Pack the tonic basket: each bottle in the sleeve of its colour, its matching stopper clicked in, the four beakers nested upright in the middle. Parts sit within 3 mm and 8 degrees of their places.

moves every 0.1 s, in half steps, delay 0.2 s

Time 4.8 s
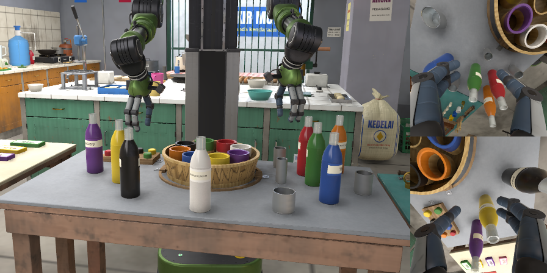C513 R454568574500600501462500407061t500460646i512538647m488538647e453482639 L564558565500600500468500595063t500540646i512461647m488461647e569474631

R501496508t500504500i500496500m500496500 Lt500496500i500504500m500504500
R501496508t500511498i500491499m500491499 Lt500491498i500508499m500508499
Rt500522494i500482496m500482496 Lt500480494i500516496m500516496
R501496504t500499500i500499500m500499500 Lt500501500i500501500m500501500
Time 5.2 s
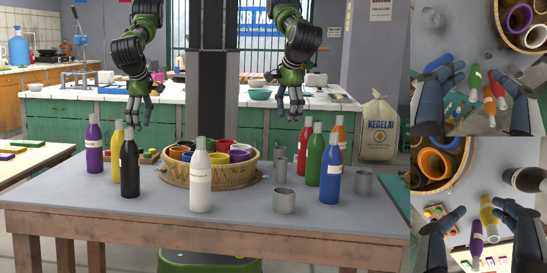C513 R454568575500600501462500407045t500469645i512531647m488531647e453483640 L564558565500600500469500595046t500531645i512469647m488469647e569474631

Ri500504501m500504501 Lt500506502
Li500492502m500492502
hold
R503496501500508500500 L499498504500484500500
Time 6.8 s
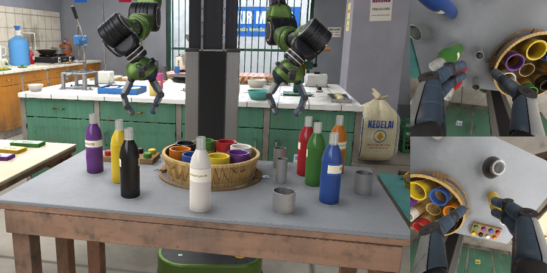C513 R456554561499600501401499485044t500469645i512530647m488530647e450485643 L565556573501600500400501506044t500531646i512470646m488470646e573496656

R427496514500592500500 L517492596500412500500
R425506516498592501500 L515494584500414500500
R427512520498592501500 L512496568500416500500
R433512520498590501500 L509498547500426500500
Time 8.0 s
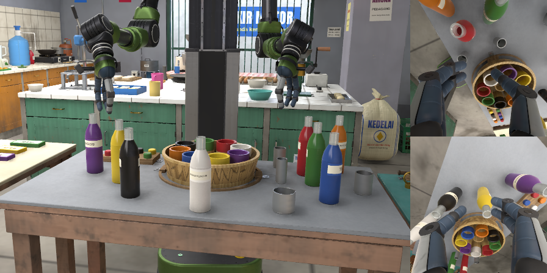C513 R429554566500600500455500589044t500469645i512530647m488530647e445500665 L569554597500600500440500420044t500531646i512470646m488470646e569509696

hold
hold
R501500502
R500500500 L501498504
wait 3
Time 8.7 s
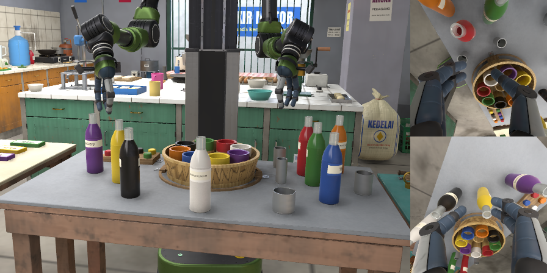C513 R429554566500600500455500589044t500469645i512530647m488530647e446500665 L569554597500600500439500420044t500531646i512470646m488470646e569509696

B501501500
B506506499
B517516498
B528527497
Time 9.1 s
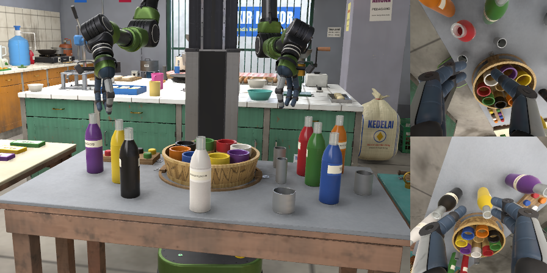C513 R429554566500600500455500589044t500469645i512530647m488530647e446500665 L569554597500600500439500420044t500531646i512470646m488470646e569509696

B535535496
B538537495
B537535496
B530529497
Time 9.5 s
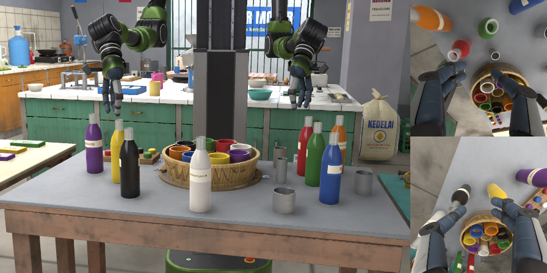C513 R439554554500600500456500590044t500469645i512530647m488530647e455499655 L580554585500600500439500421044t500531646i512470646m488470646e579509685

B519519498
hold
hold
hold
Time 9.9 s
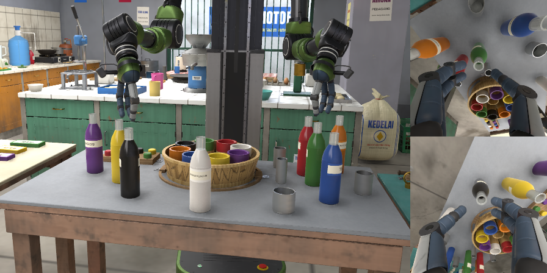C513 R450554542499600501457499590044t500469645i512530647m488530647e467500643 L591555571499600501438500422044t500531646i512470646m488470646e591509672

hold
hold
hold
hold
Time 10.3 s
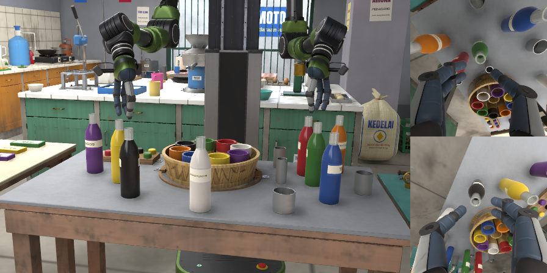C513 R447554545500600500457500590044t500469645i512530647m488530647e467500643 L588553574500600500438500422044t500531646i512470646m488470646e591509672

hold
hold
hold
hold
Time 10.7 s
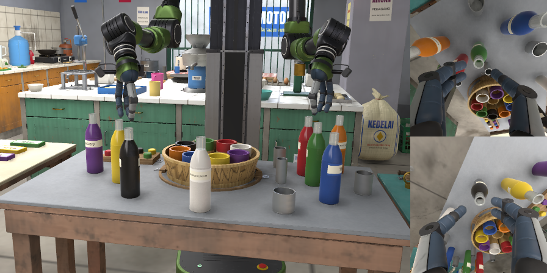C513 R449554543500600500457500590044t500469645i512530647m488530647e467500642 L590554572500600501438500422044t500531646i512470646m488470646e591509672

hold
hold
R504512501t500504501i500495500m500495500 Lt500496500i500504500m500503500
R505524503 Lt500495499i500503500
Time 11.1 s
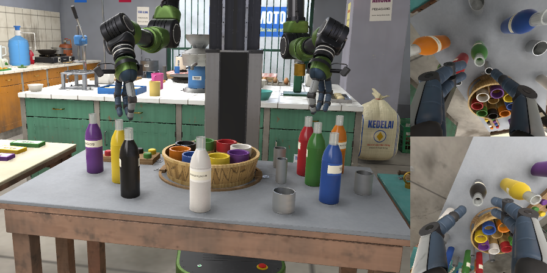C513 R448554544500600500457500590044t500469645i512530647m488530647e467500643 L589554573500600500438500422044t500531646i512470646m488470646e591509672

R504542505t500504500i500495500m500495500 Lt500497500
R503550503t500506500i500495500m500495500 Lt500495499i500503500m500504500
R503552501t500506500i500495500m500495500 Lt500490497i500507498m500507498
R502546499i500495500m500495500 Lt500501500i500501500m500501500
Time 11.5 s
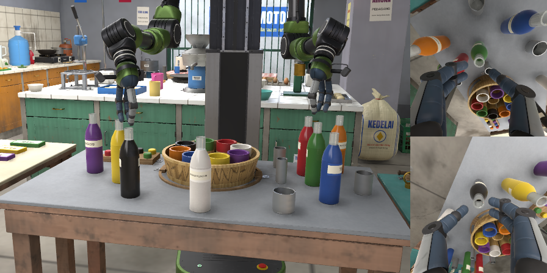C513 R449559544500600500457500590035t500473646i512525647m488525647e467500643 L589554573500600500438500422037t500527645i512473646m488473646e591509672

R503534501t500505500i500495500m500495500 Lt500503501
R501520502t500506500i500495500m500495500 Li500497501m500497501
Rt500506500i500495500m500495500
Rt500506500i500495500m500495500
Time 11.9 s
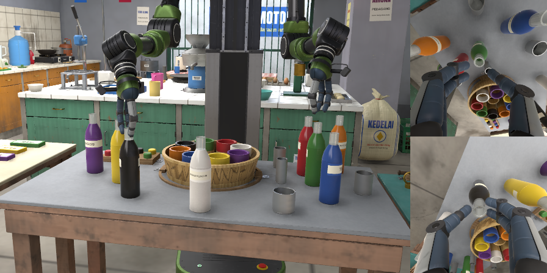C513 R449567544500600500457500590023t500479646i512520647m488520647e467499642 L589554573500600500438500422033t500526645i512475646m488475646e591509672

Rt500501500i500495500m500495500
R501500504t500504498i500497499m500497499
Rt500510495i500494497m500493497
R501500502t500517492i500490495m500490495
Rt500517492i500489495m500488495
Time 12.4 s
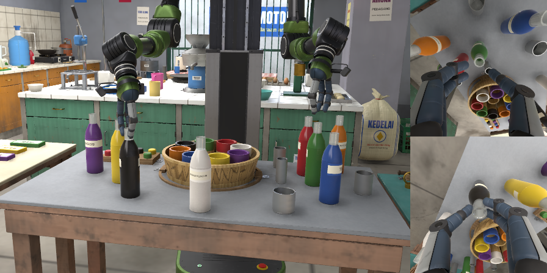C513 R449567544500600500457500590016t500482646i512516647m488516647e467499642 L589554573500600500438500422035t500527646i512475646m488475646e591509672

R501496502t500516494i500489496
R501482502t500515494
R501462504
R504430507500496500500
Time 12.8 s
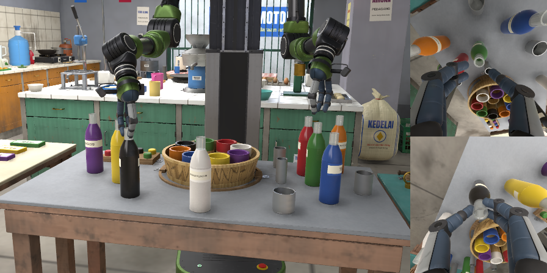C513 R449568544500600500457500590013t500485644i512515646m488516646e467499642 L589554573500600500438500422035t500527646i512475646m488475646e591509672

R507404515500494500500
R516386530500492500500
R527384550500490500500
R542404575500488500500
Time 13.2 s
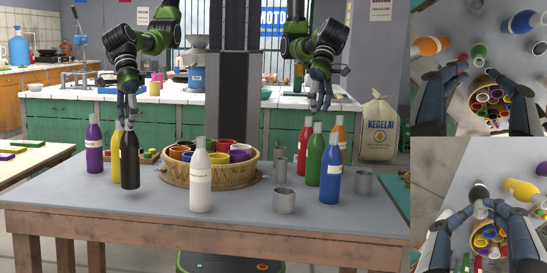C513 R450559544500600500455500590013t500485645i512515646m488516646e467500643 L589554573500600500438500422035t500527646i512475646m488475646e591509672

R552430594500484500500
R561460608502484499500
R566480615502484499500
R569492618502484499500
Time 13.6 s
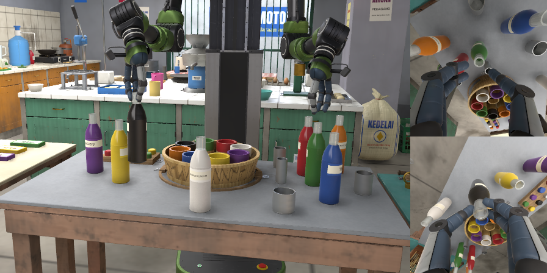C513 R455542555499600499450500586013t500485645i512515646m488516646e470504652 L589554573500600501438500422035t500527646i512475646m488475646e591509672

R569498620502484499500
R569500620501484497500
R567500619501484497500
R567500619502484499500
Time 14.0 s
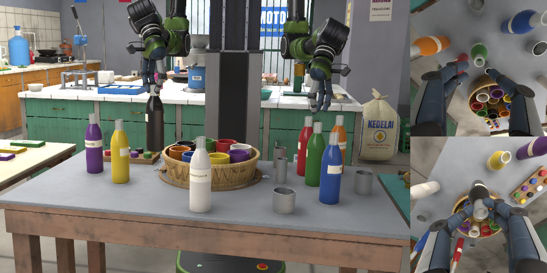C513 R466540574499600499442500581013t500485645i512515646m488516646e476509669 L589554573500600500438500422035t500527646i512475646m488475646e591509672

R567498619502484499500
R563498614502484499500
R558498605500486500500
R545498586500488500500
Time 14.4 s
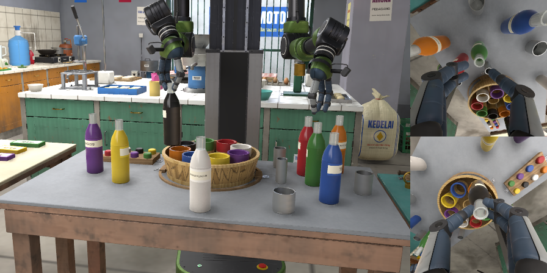C513 R478541594500600500435500576013t500485645i512516646m488516646e480510689 L589554573500600500438500422035t500527646i512475646m488475646e591509672

R533498563
R518498536501496497500t500514495i500488496m500487495
hold
hold
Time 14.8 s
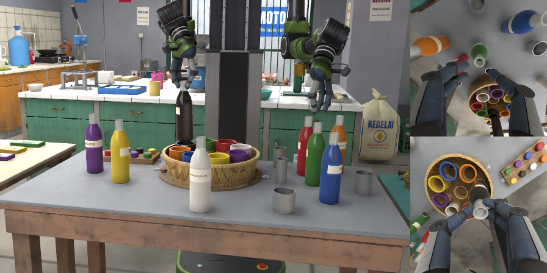C513 R486541609499600499429500571013t500485645i512516646m488516646e481507705 L589554573500600500438500422035t500527646i512475646m488475646e591509672

hold
hold
hold
hold
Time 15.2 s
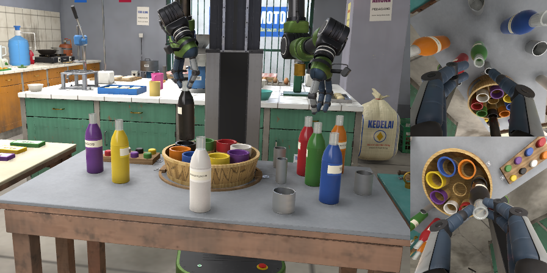C513 R487541611500600500429500570013t500485645i512515646m488516646e481507707 L589554573500600500438500422035t500527646i512475646m488475646e591509672

hold
L499498504
hold
hold
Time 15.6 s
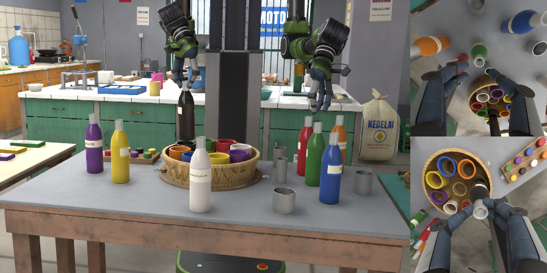C513 R487541611500600500429500570013t500485645i512515646m488516646e481507707 L589554573500600500438500422035t500527646i512475646m488475646e591509672

hold
R501508502501500502500 L502512499t500495500i500504500m500504500
R501518502501500504500 L503526497
R501526502 L503544497t500495500i500504500m500504500
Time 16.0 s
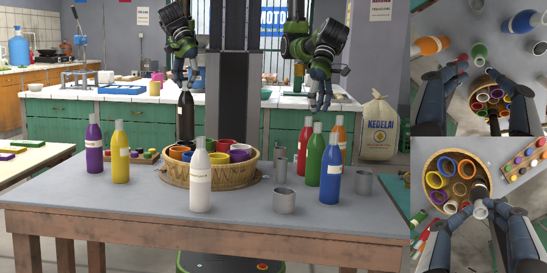C513 R487541611500600500429500570013t500485645i512515646m488516646e481507707 L589554573500600500438500422035t500527646i512475646m488475646e591509672

R501532502 L501552497t500495500i500504500m500504500
R501548502501500502500 L502554499t500495500i500504500m500504500
R501566502 L501548502t500495500i500504500m500504500
R501580502 L501534502t500495500i500504500m500504500
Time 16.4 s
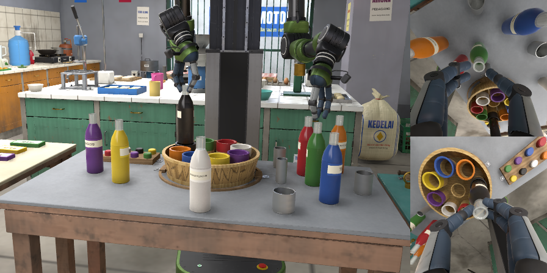C513 R487545611499600501429498570013t500485645i512515646m488516646e481507707 L590560572500600501438500422026t500521646i512479646m488479646e591509672

R501584502 L501522502t500500499i500504500m500504500
R501568504 L501510502t500501500i500504500m500504500
R501548504 Lt500496499i500501500m500501500
Lt500488496i500504498m500504498
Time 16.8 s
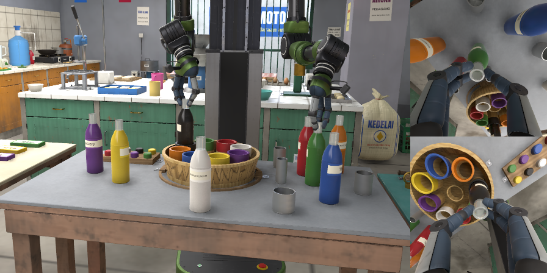C513 R487558611498600502429498570013t500485645i512515646m488516646e481506708 L590567572500600501438500422017t500517646i512483646m488483646e591509672

R501508502 Lt500482493i500508497m500508497
R501500502 Lt500483493i500511496m500511496
Lt500485494i500512496m500512496
Lt500486494
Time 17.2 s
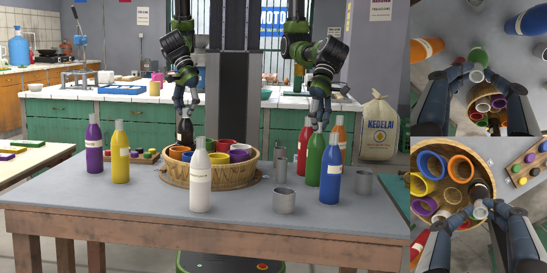C513 R487564611498600501429498570013t500485645i512515646m488516646e481506709 L590567572500600500438500422014t500515645i512483646m488483646e591509672

hold
hold
L499500503498500501500
L500500500
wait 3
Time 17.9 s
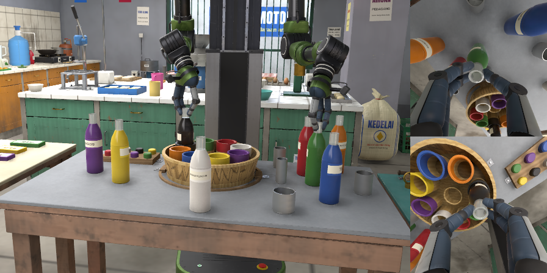C513 R487564611498600501429498570013t500485645i512515646m488516646e481506709 L590567572500600500438500422013t500514645i512484646m488484646e591509672

R501498502
hold
hold
hold
R501496502
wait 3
Rt500512495i500488495 L499498503
R499500503t500506498i500494498m500494498 L499484503
R499502503500502500500t500499500i500501500m500501500 L497464505500502500500
R499502503500504500500t500498500i500502500m500502500 L494432506500506500500t500487495i500512495m500513495
R499498503t500497500i500503500m500503500 L485408511500512500500
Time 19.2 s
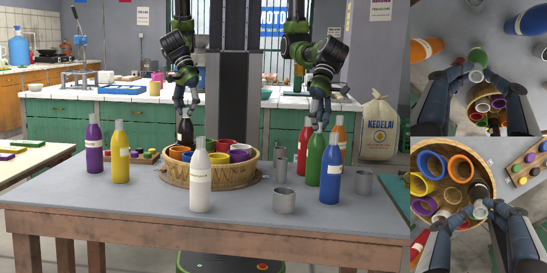C513 R487564611498600501429498570014t500485645i512515646m488516646e481506709 L590567572500600500438500422013t500514645i512484646m488483646e591509672

R499484503499502498500t500497500i500504500m500504500 L466392520500518500500
R496466501499502498500t500491500i500509500m500509500 L447390530500522500500
R483452499499506498500t500491500i500509500 L425406546500526500500
R463450497499512498500t500493500i500506500m500505500 L409430557500528500500
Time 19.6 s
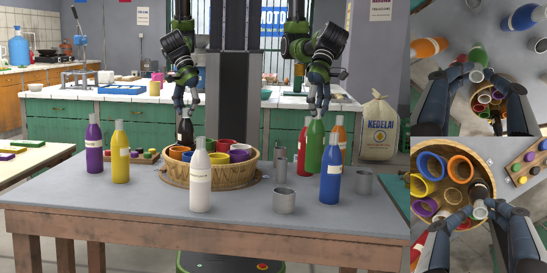C513 R487563611498600501430498571020t500481645i512518647m488519647e481506709 L587554573500600500434500425013t500515645i512484646m488484646e591509672

R429462494499520498500 L395458564500530500500
R398478490497528499500 L390476568500530500500
R375494485497534499500 L386490569503530501500
R365504481498536501500 L386496569503530501500
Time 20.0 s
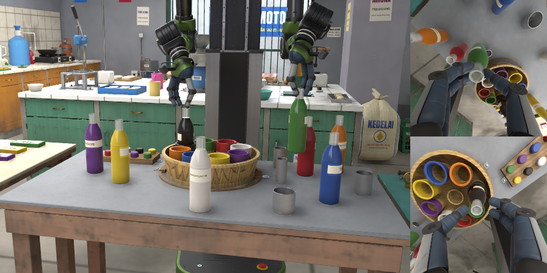C513 R482556610500600501434499575036t500473645i512526647m488526647e483506708 L573541582501600499423500437013t500515645i512484646m488484646e590510676

R362508483500538500500 L384500570501530502500
R361510481501538502500 L384500570501530502500
R362510483501538502500 L384498570501530502500
R362510483501538502500 L387498571501530502500
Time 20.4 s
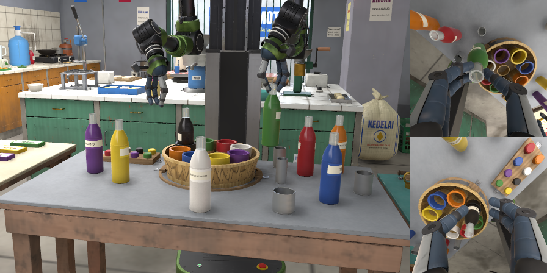C513 R460556607501600500451501587036t500473645i512526647m488526647e487508700 L554541593501600500413501451013t500515645i512484646m488484646e590510681

R362508483501538502500 L387498571501530502500
R362508483501538502500 L386498569501530502500
R366508483501536502500 L384500570501530502500
R377508484499532503500 L386500569501530502500
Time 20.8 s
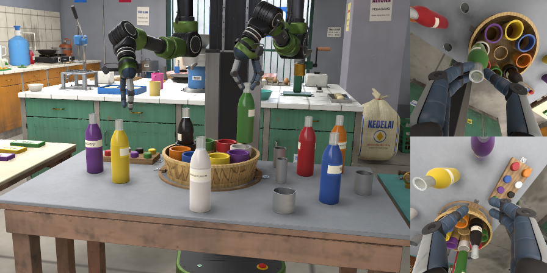C513 R437558604501600500472500596036t500473645i512526647m488526647e484510689 L535541604501600500405501467013t500515645i512484646m488484646e591510683

R401506487499526503500 L392500567501530502500
R428504492499520503500 L399498563501528502500
R459500497501512502500 L420498550501522502500
L442496536501516502500
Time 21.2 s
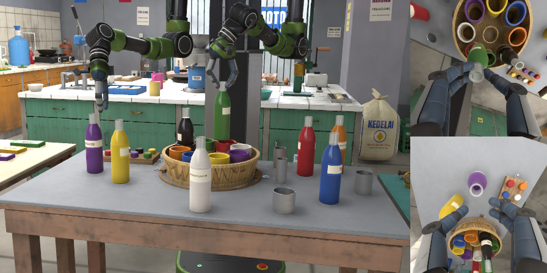C513 R416559600501600500491500600036t500473645i512526647m488526647e475510679 L515541616501600500401501485013t500515645i512484646m488484646e589510679

L469498521
L487496511
hold
hold
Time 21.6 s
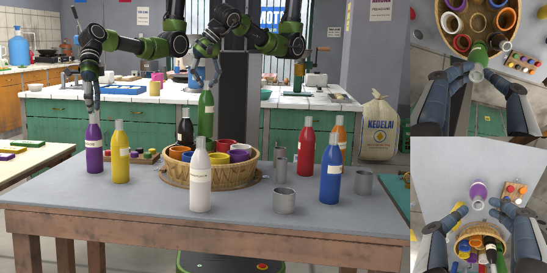C513 R410560600501600500496500600036t500473645i512526647m488526647e472509677 L503541622501600500400501496013t500515645i512484646m488484646e585510676

hold
hold
hold
hold
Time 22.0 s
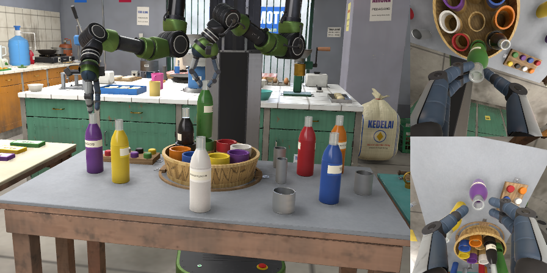C513 R410560600501600500496500600036t500473645i512526647m488526647e472509677 L503541623500600500400500496013t500515645i512484646m488484646e585510676

L505498503
hold
hold
L503496501
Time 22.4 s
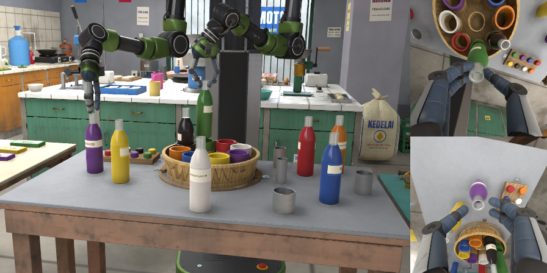C513 R410560600501600500496500600036t500473645i512526647m488526647e472509677 L503541623500600500400500496013t500515645i512484646m488484646e585510676

hold
hold
R503512501t500505500i500495500m500495500 L499506503499500498500
R503524501 L498518501501500496500
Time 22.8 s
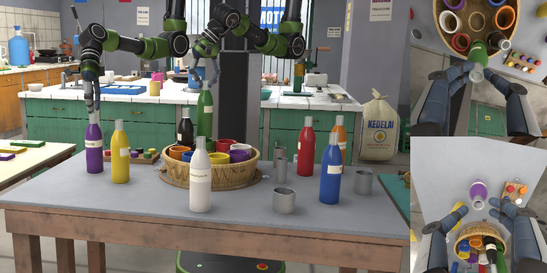C513 R410560600501600500496500600036t500473645i512526647m488526647e472509677 L503541623500600500400500496013t500515645i512484646m488484646e585510676

R504536501i500495500m500495500 L498528501
R503536503t500505500i500495500m500495500 L499534503
R503528503t500505500i500495500m500495500 L501552502
R503518503i500495500m500495500 L501568504
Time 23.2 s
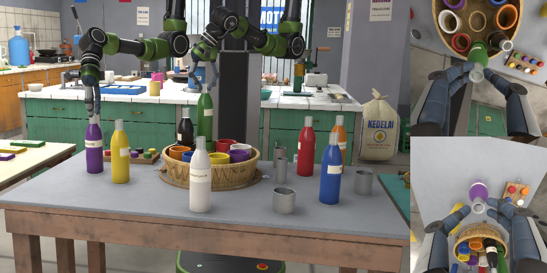C513 R410564600501600500496500600027t500477645i512522647m488521647e472509677 L503545623502600500400502496013t500515645i512484646m488484646e584510676

Rt500499500i500495500m500495500 L503580503
Ri500495500m500495500 L503580503
Rt500499500i500495500m500500499 L503562503
Ri500495500m500501500 L503542501
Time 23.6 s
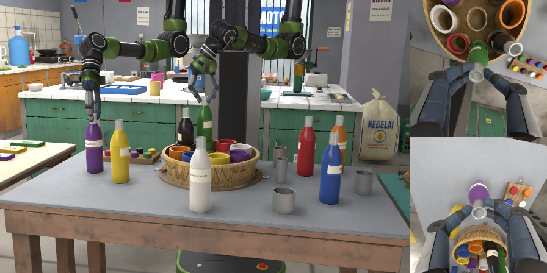C513 R411567600501600500496500600019t500480646i512516647m488516647e472509677 L503557623502600501400503496013t500515645i512484646m488484646e585510677

Ri500499500m500499500 L501520502
Rt500507498i500496498m500494499
Rt500510497i500494497m500491498
Rt500507498m500494498
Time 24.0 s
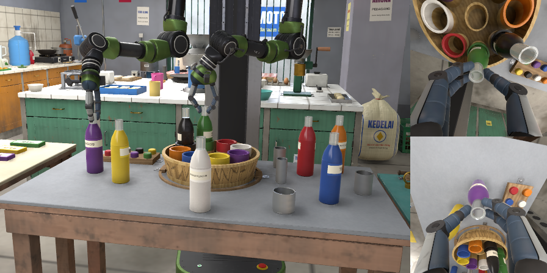C513 R411567600501600500496500600019t500479646i512514647m488516647e472509677 L502564623502600500400502496013t500515645i512484646m488484646e586510678

Rt500508497i500494497m500493497
Rt500510496i500493497m500492497
Ri500492497 L503496501
hold
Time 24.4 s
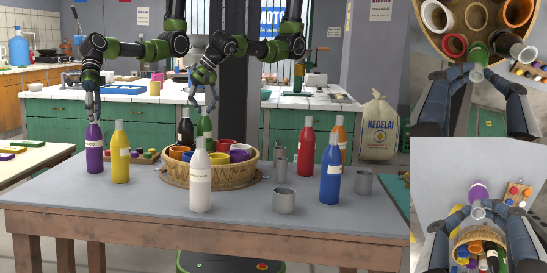C513 R411567600501600500496500600016t500481645i512513646m488514646e472509677 L502564623502600500400502496013t500515645i512484646m488484646e586510678

hold
Rm500491497
R503490501 L501500502t500492498i500507498m500508497
R503474501499498503500 L501502502500498500500t500499500i500501500m500501500
R509450501499496503500t500510497 L503502503t500501500i500499500m500499500
R525422498499490503500t500512496i500490496m500489496 L503502503500496500500t500502500i500497500m500497500
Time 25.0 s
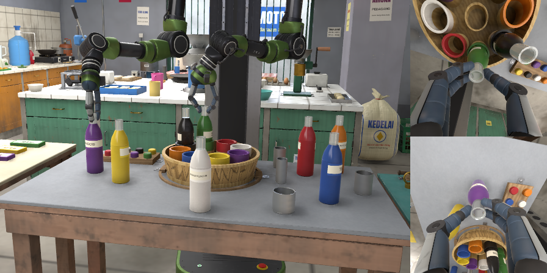C513 R411567600501600500496500600015t500481645i512513646m488514646e472509677 L502564623502600500400502496014t500515645i512484646m488484646e586510678

R547402495500484500500t500513495i500489496m500488495 L503496503t500503500i500497500m500497500
R575400490500478500500t500514495m500487495 L503480503499498503500t500508500i500494500m500494500
R601410488500474500500 L509464501499496503500t500510500i500490500m500491500
R620430486500472500500 L521452499499492503500i500492500m500494500
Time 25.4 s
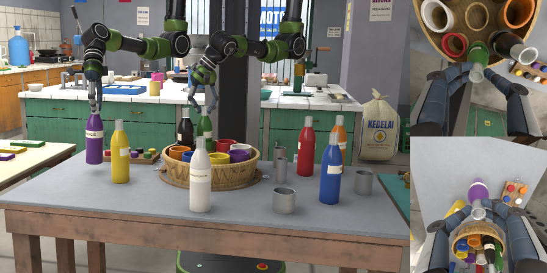C513 R414557599499600500491500600015t500481645i512512646m488514647e474510678 L502564623502600500400502494019t500517645i512481646m488481646e586510678

R632448484499470498500 L545450496501486502500i500496500
R635464483499470498500 L577460489501478502500
R640474483499470498500 L604470484501472502500i500501500
R642478483499470498500 L623482482498468501500
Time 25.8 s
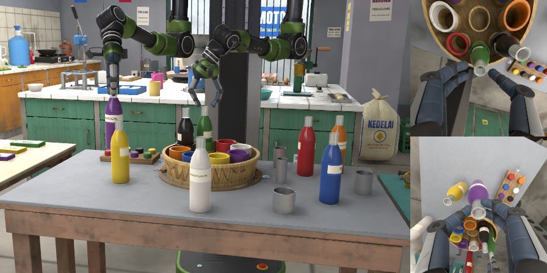C513 R432544596499600499475500597014t500481645i512512646m488514646e478510681 L505557622501600500400501490036t500527645i512473646m488474646e588510679

R642480483499470498500 L630488480498466501500
R641480481499470498500 L632492479498464501500
R639482481499470498500 L632496479499464498500
R639482481499470498500 L632496479499464498500
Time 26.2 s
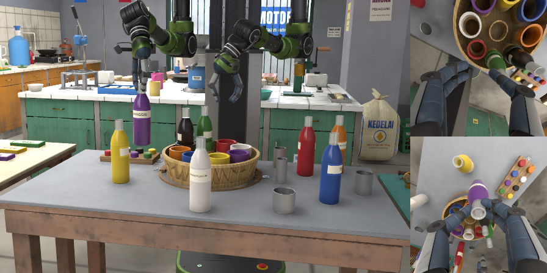C513 R455541593499600499459500591014t500481645i512512646m488514646e480510686 L524553619499600500404499473036t500527645i512474646m488474646e597509689

R639482481499468498500 L632498479499464498500
R639480481499468498500 L632496479499464498500
R641480481499470498500 L634496479499464498500
R641480481499470498500 L634496479499466498500
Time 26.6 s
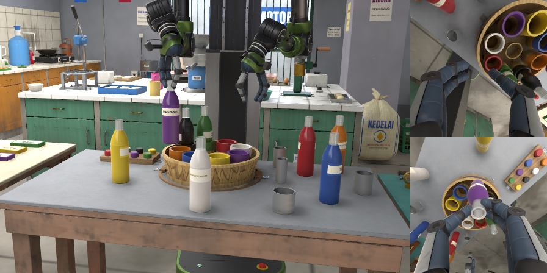C513 R478538590499600499443500582014t500481645i512512646m488514646e480510686 L546553615499600500412499453036t500527645i512474646m488474646e600507701

R641482481499470498500 L635498481499466498500
R641486481501470497500 L632498479499464498500
R637494482501470497500 L633498481499464496500
R631506482499472498500 L632498479499464498500
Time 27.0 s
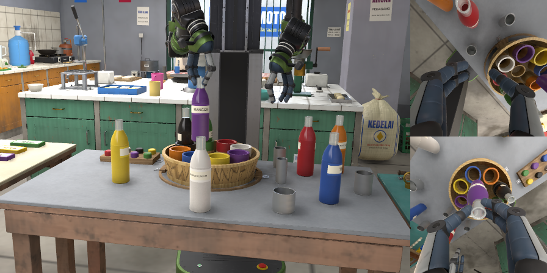C513 R502535586499600499430500571014t500481645i512512646m488514646e480510680 L569552611498600500423499436036t500527645i512474646m488474646e593506708

R613520486499474498500 L634500479501464497500
R583530489499482498500 L634504479501464497500
R549532494499488498500 L630510480501466497500
R522520497 L622522481499466496500
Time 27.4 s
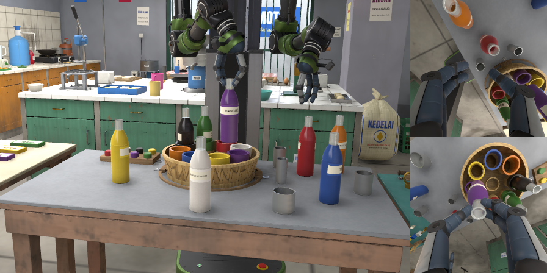C513 R524536583499600500419500558014t500481645i512512646m488514646e484509671 L591552608498600500438499421036t500527645i512474646m488474646e584506706

L602532485499470496500
R501500502 L570538489499478498500
L540536495499486498500
hold
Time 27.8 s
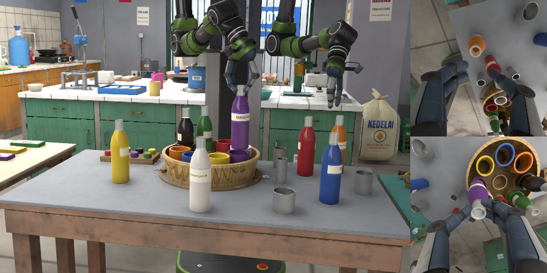C513 R530540582500600500416500554014t500481645i512512646m488514646e485509669 L612555604499600500455499411036t500527645i512474646m488474646e581508697

hold
L501502502
hold
hold
